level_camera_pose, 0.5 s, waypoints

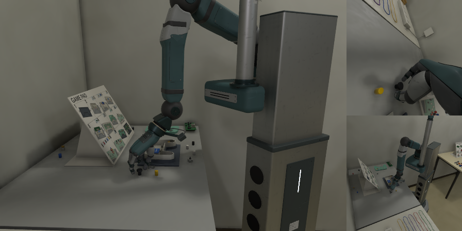R -122 374 783, -17 96 20, -78 -1 -62, 19, tips 15 23 124, 15 71 126, 6 43 73. Base. Camera 1178, 0 23 97, 100 1 0
R469593446483596520422499438019t500500500i500500500m500500500 B500500500

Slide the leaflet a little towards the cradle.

R469587446483596520422499438019t500499500m500501501
